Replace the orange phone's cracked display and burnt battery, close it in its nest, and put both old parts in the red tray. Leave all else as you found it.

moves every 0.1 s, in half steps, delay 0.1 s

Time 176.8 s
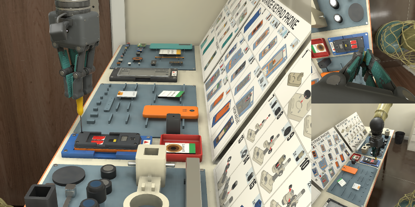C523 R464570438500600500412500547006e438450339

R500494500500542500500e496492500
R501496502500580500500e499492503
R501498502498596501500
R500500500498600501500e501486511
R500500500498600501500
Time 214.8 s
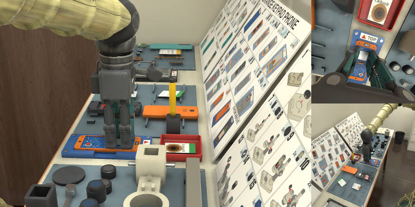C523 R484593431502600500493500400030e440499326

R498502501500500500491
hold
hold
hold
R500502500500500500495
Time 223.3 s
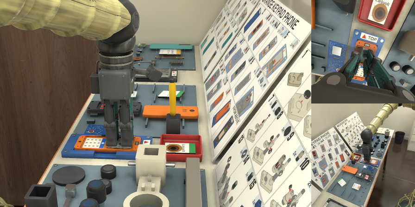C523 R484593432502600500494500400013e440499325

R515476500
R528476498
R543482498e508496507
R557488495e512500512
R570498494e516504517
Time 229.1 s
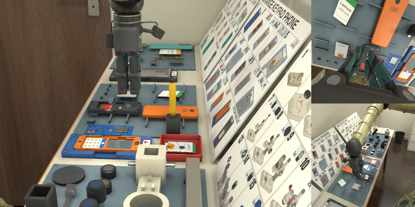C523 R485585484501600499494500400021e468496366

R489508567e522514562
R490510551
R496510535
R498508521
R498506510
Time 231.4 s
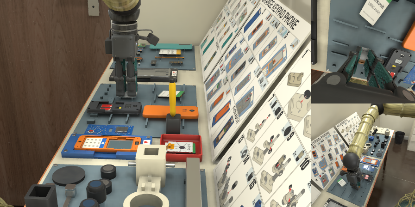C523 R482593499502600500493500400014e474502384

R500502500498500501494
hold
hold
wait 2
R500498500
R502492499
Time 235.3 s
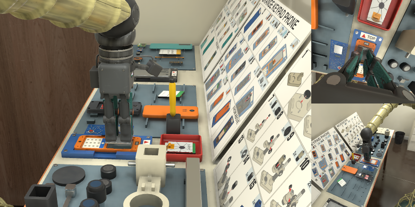C523 R484591431501600499493499400013e440496326

R499510503500498500500
R501510502
R501508502502498499500
R498506501
R498506501
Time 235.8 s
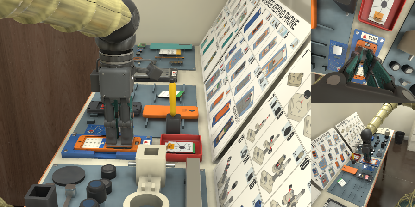C523 R484593432501600500494500400013e440497326

R500506500
R500506500
R500500500
hold
hold
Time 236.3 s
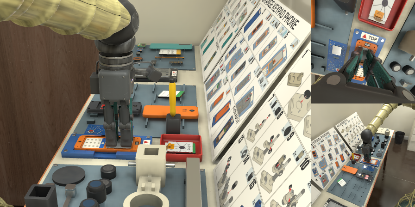C523 R484593432502600500494500400013e440497326

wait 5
R501500502
hold
R498500501
hold
hold
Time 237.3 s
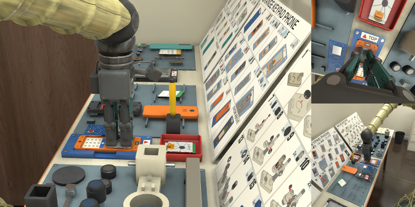C523 R484593432501600500495500400013e440497326

R500500500
hold
hold
R501502502
hold
hold
R498500501
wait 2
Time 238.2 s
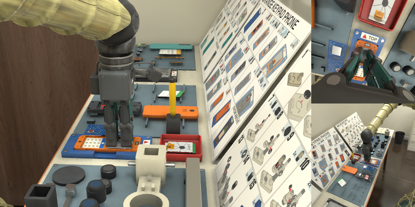C523 R484594432501600500495500400013e440497326

R500500500498500501510
R500500500498500501508
R500500500500500500500
hold
hold
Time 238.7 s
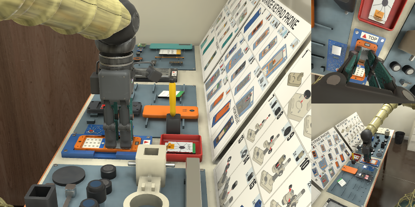C523 R484594432501600499495499400021e441497326

hold
hold
R501496502
R501490502
R499484503
R498478505500500500503
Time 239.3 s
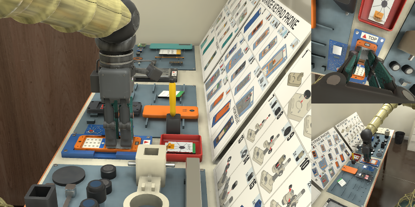C523 R484592432501600500494500400021e440496326

R499476516
R499476527500500500504e513496514
R499484540
R498492547500502500503
R498500552
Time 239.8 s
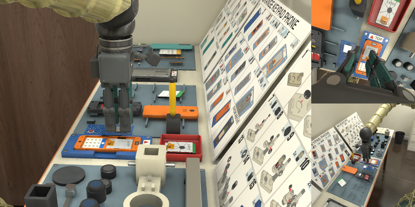C523 R483587439501600500494500400029e443494329

R496508553e535510541
R496510544
R497510532
R499508518
R499508507
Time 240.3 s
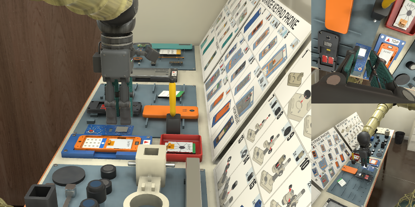C523 R482589450501600499494500400029e451495339

R501502502
R500500500500502500500
hold
hold
hold
hold
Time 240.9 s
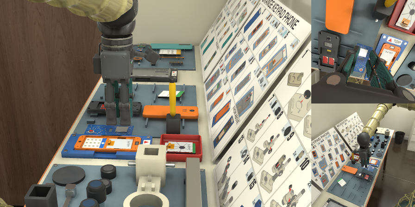C523 R482590450501600500493500400029e452495340

hold
R499514503
R499528503
R498530501
R500520500
R498510501
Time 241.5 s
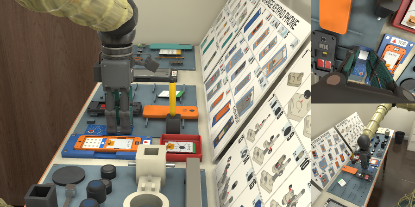C523 R482595450501600499493500400029e453497341

hold
hold
hold
R500502500500500500490
hold
hold
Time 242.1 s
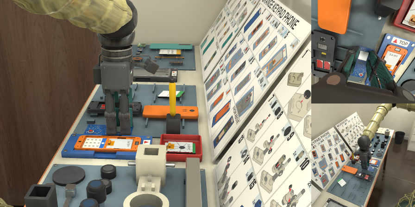C523 R482596451501600500493500400025e453498341

hold
hold
R500502500500500500495
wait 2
R500498500
R500492500e500504496
R500482500
R501478497
R500476487
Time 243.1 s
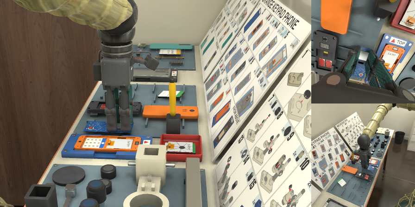C523 R482593450501600500493500400024e453497340

R503472474
R502476462e471488467
R502484453e466492460
R504494447e463500458
R505500449
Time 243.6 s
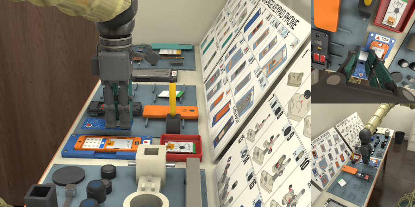C523 R483587441502600500493500400024e446494333

R503510459
R504506470
R501508482
R499506494
R500504500
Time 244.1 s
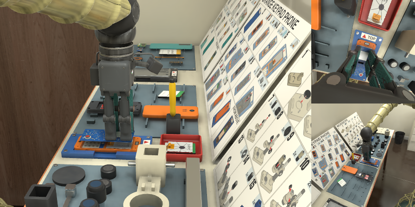C523 R484590432501600500493500400024e440494326

hold
hold
R500500500
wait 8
R498502501
R500506500500498500500
R500508500
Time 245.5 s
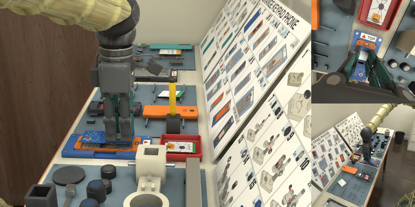C523 R484590432501600500493500400024e440494326

R501508502
R501508502
R500508500
R498506501
R498506501e499510498
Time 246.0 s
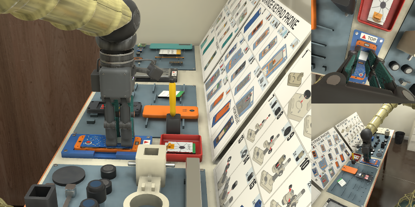C523 R484593432501600500494500400024e440495326

R501506502
R500506500
R500500500
hold
hold
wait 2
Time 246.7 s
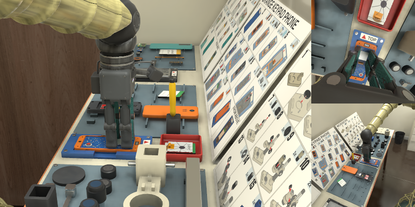C523 R484593431501600500494500400024e440496326

hold
R498500501500500500510
R498500501500500500506
hold
hold
R501500502
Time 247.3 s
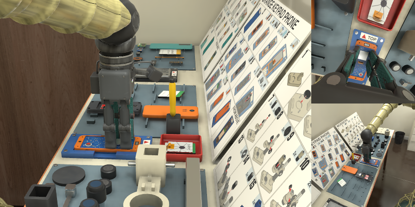C523 R484593432501600500494500400030e440496326

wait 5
R500494500
R500490500
R499484503
R499478507500500500504
R498476519
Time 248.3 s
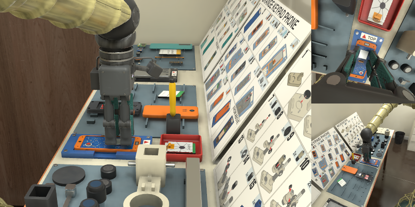C523 R484591432501600500494500400030e440495326

R496476530500500500511
R493480547e525498526
R490484564500500500511e536502540
R489490580e550498556
R486492590500500500510e555494567
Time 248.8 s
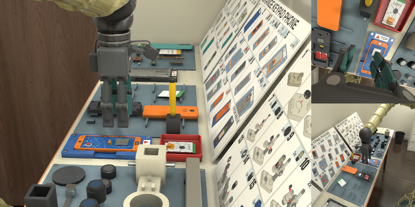C523 R482586444502600500494500400053e446493332

R485498597e558500577
R484504593e553508577
R488502583e544506568
R488508569e536508558
R489510553e527508549
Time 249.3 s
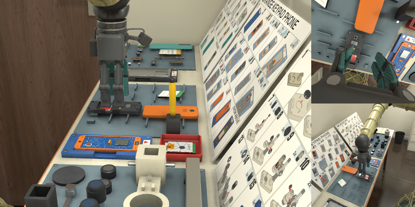C523 R478586468501600500494500400062e461493352

R494508536e517510532
R498508519
R498506510
hold
hold
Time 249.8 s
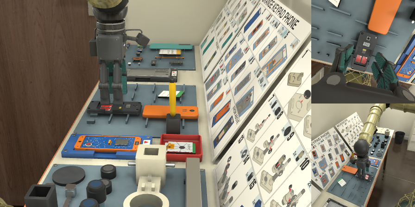C523 R477588476501600500494500400062e465495361

hold
hold
hold
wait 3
R500514500
R499526498498500501500
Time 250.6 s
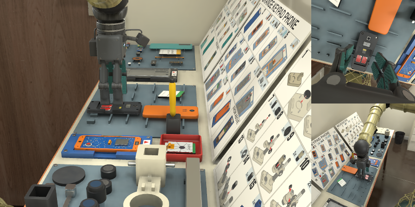C523 R477588476502600500494500400062e465495361

R499526498
R500520500e502518504
hold
hold
hold
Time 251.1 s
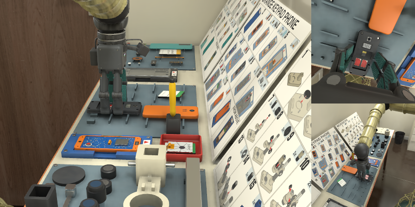C523 R477593475501600499494500400062e466499362

hold
R500500500500502500480
hold
hold
hold
hold
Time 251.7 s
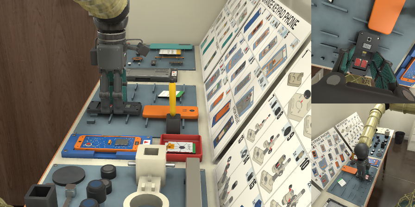C523 R477593475501600500493500400052e466499362

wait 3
R498496501
R498490501
R500482500
R500478496
R501476484
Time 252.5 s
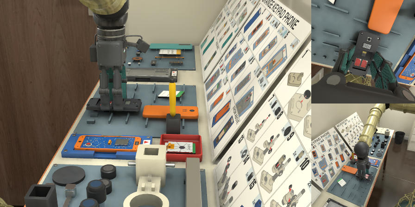C523 R477591475501600500493500400052e465497361

R500476471e483490468
R501478453e475488454
R502484437e466486441
R501488422e456488428
R499496412e448496425
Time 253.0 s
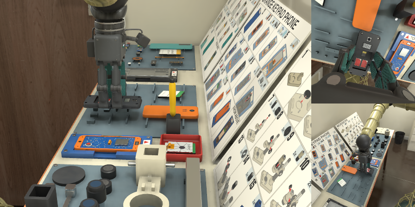C523 R477585463501600500493500400052e460493351

R501500407e443496425
R502502409e441496424
R502504420e446496437
R500512434e455506450
R502514451
